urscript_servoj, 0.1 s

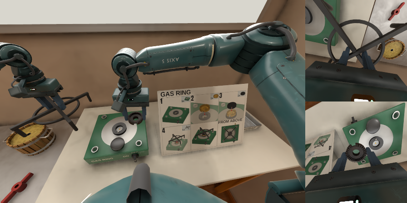R joints 110 9 -99 98 -71 82 -92, 386 37 198, 1 0 -100, 5 100 0, 58. L joints 124 63 -122 96 -75 88 -148, 461 368 205, 1 -1 -100, -6 100 -1, 37. Torso joints 411. Base. Head -5 40. Camera 115 -7 499, 76 -7 -64, -9 -100 0
servoj([1.9283, 0.1600, -1.7308, 1.7038, -1.2427, 1.4304, -1.5976]) # right
rq_move(121) # right
servoj([2.1720, 1.0920, -2.1216, 1.6712, -1.3065, 1.5304, -2.5797]) # left
rq_move(170) # left
set_torso([0.411])
set_base([0.000, 0.000, 0.0000])
set_head([-0.0870, 0.6969])

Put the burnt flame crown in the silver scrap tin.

servoj([1.9802, 0.3196, -1.6993, 1.8269, -1.2047, 1.4806, -1.5896]) # right
rq_move(144) # right
servoj([2.1778, 1.0923, -2.1188, 1.6733, -1.3051, 1.5368, -2.5771]) # left
rq_move(253) # left
set_head([-0.0860, 0.6943])
